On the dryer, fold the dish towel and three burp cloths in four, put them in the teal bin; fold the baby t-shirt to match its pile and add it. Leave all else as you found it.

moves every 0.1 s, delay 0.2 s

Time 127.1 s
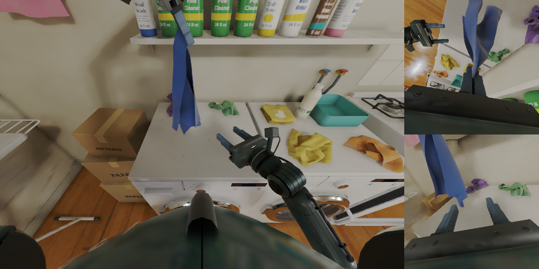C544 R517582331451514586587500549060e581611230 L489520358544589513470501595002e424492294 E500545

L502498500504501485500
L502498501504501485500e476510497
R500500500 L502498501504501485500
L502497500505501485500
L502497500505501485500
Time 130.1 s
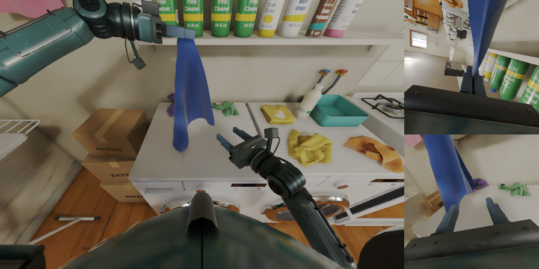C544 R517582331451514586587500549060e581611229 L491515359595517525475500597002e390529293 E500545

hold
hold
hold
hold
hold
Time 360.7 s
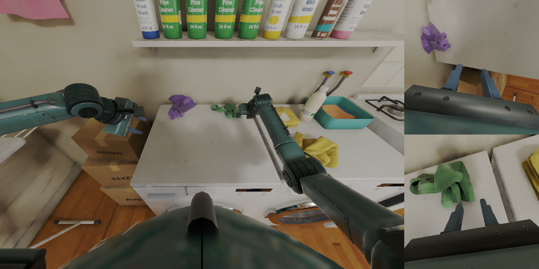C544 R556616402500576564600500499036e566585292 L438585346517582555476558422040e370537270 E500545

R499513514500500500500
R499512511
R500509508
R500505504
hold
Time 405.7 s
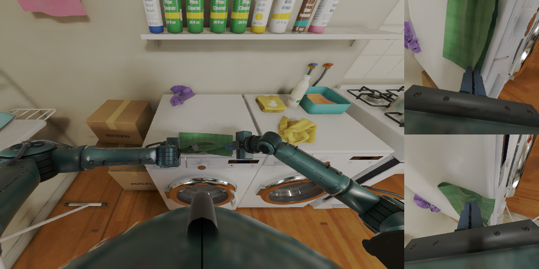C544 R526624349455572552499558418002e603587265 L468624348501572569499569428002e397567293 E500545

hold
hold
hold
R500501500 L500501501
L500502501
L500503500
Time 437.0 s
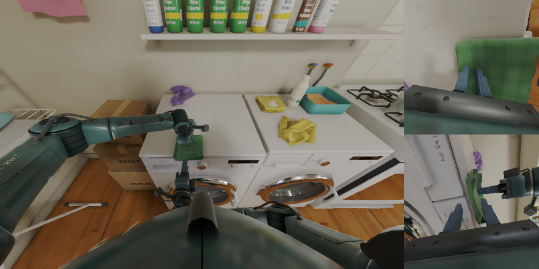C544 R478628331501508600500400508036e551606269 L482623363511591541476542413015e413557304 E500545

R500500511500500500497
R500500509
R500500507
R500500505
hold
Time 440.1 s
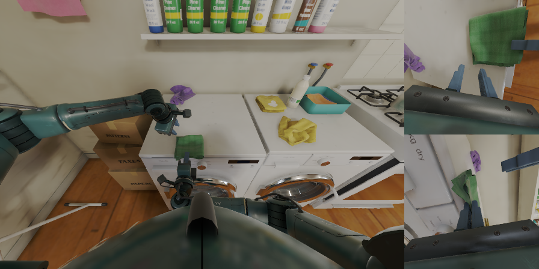C544 R479623340501509600500400509004e552604273 L465600358513589545476547415031e396547297 E500545

R503489500498500500500 L467477485504500499503
R505484502497500500500e508494506 L468479485504500499500
R509480505496500500500 L470483487503500499500
R515473509495500500500 L474487489502500499500
R520467511493500500500 L478492490502500499503
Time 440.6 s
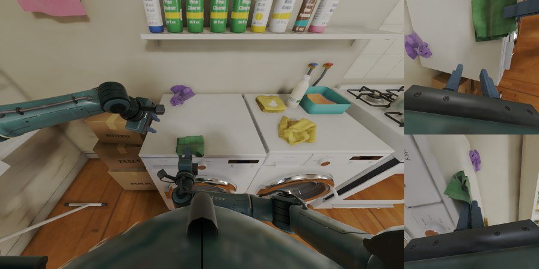C544 R481616341501513599500401513004e555603275 L448588351515585551477553418037e379541283 E500545

R523463512492500500500 L480494491503500499500
R523464512492500500500 L481494492
R525468512493500500500e520486513 L486496495502500500500
R528472512493500500500 L493498497
R530475511494500500500 L498500499
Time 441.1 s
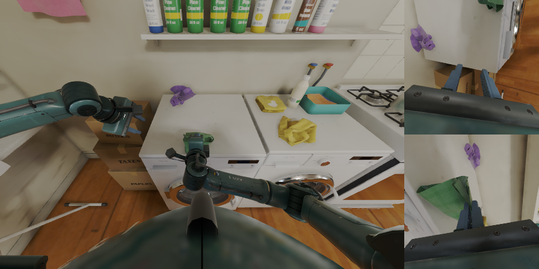C544 R492599347501527596500404527004e564598280 L436584346516582554478557421040e370540270 E500545

R530477510494500500500
R528479510494500500500
R527479510494500500500
R525481509495500500500 L500500500
R523483508495500500500
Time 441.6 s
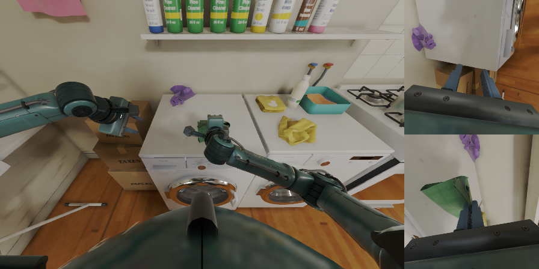C544 R508587352501538593500407538004e576591284 L435584345516582555478557421040e369540268 E500545

R521485507496501500500
R519486506496501500500
R515488505496500500500
R512490504
R507495502499500500500
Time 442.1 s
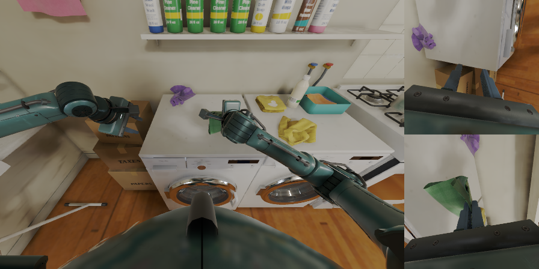C544 R519578356501545589501411545004e583585285 L435584345516582555478557421040e369540268 E500545

hold
R500500500
hold
hold
B500499500
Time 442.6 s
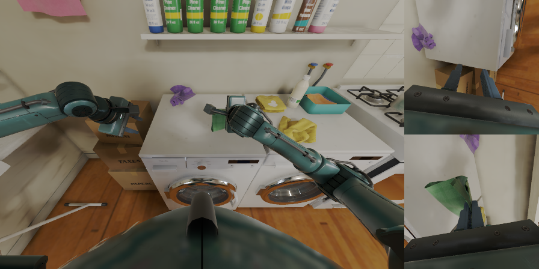C544 R522576357501547588501412547004e585583286 L435584345516582555478557421040e369540268 E500545

B501496500
B502492500
B503488500
B503483500
B504479500
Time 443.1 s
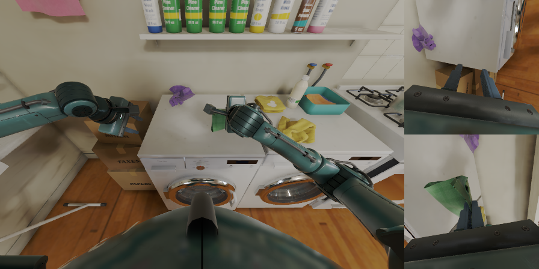C544 R522576357501547588501412547004e585583286 L435584345516582555478557421040e368540267 E500545

R501500500 B505475500
B506472500
B506469500
B507466500
B507464499
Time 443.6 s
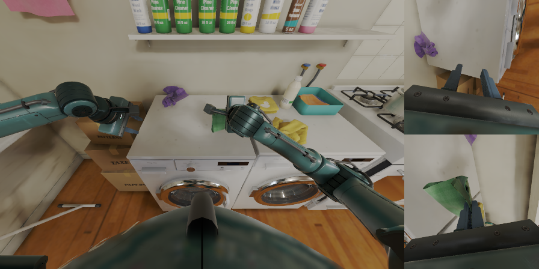C544 R522576357501547588501412547004e584583285 L435584345516582555478557421040e367540267 E500545

B508463499
B508462500
B508461500
B508461500
B508462500
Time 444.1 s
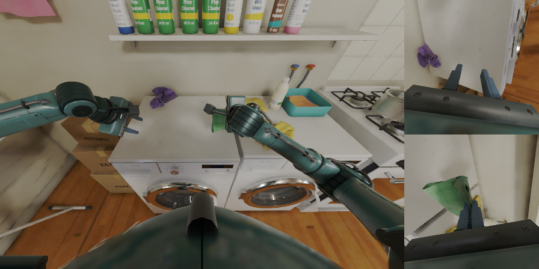C544 R522576357501547588501412547004e583583285 L435584345516582555478557421040e367540267 E500545

B507463500
B507465500
B507467500
B506470500
B505473500
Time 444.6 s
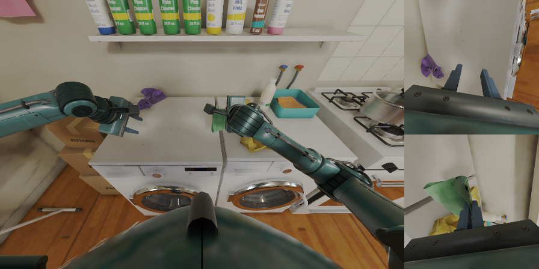C544 R522576357501547588501412547004e583583285 L435583345516582555478557421040e367540267 E500545

B505477500
B504480499
R500500501499500500500 B503484499
R500500500 B502488500
B502493500
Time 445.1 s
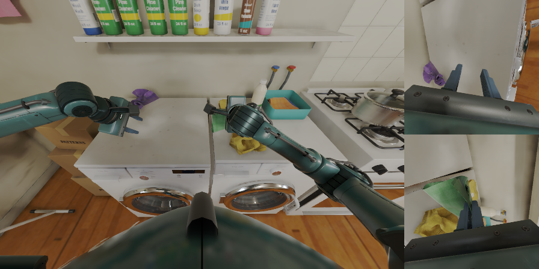C544 R522576357501547588501412547004e584583286 L435584345516582555478557421040e368540267 E500545

hold
R499500500 B501497500
B502494501
B503488500
B504483500
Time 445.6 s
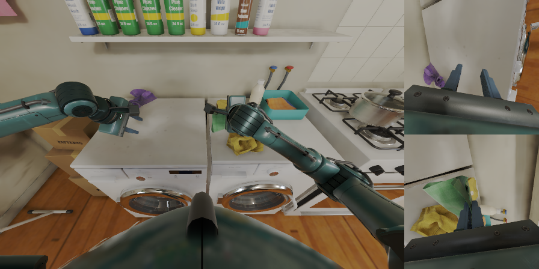C544 R522576357501547588501412547004e585583286 L435584345516582555478557421040e369540268 E500545

B505479500
B507476500
B508472500
B509468500
B509466500
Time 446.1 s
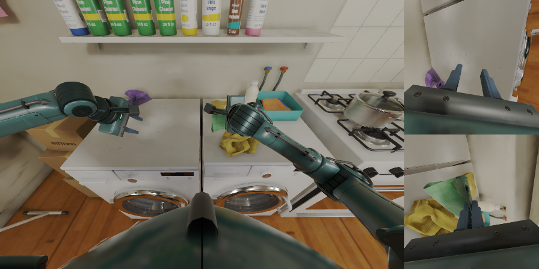C544 R522576357501547588501412547004e584583286 L435584345516582555478557421040e367540267 E500545

B509464500
B510463501
B510462501
B511462500
B510462500
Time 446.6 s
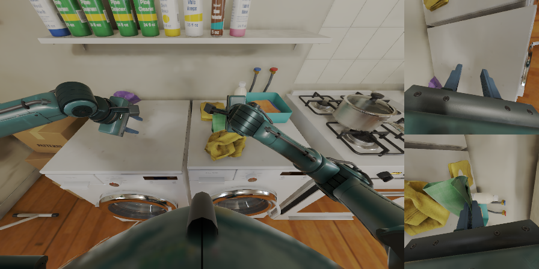C544 R522576357501547588501412547004e585583286 L435584345516582555478557421040e369540268 E500545

B510462500
B510463500
B509466500
B508469500
B508471500
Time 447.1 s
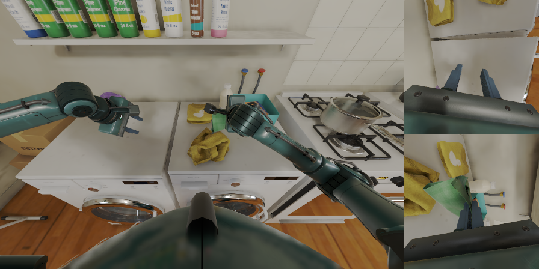C544 R522576357501547588501412547004e583583285 L435584345516582555478557421040e367540267 E500545

B507474500
B506479500
B505483500
B504487500
B502492500
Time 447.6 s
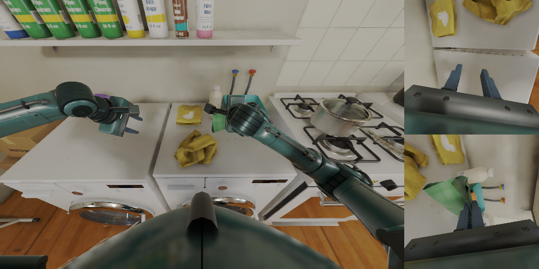C544 R522576357501547588501412547004e584583286 L435583345516582555478557421040e367540267 E500545

hold
hold
hold
hold
hold
